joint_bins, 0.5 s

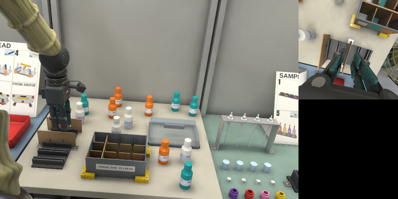R joints 143 -9 -22 117 35 -35 70, 641 -350 108, 0 -1 -100, -92 39 0, 26. Torso joints 593. Camera -192 -316 639, 81 -34 -47, -35 -93 7

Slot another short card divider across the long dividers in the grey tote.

127 129 128 128 128 129 128 59 128
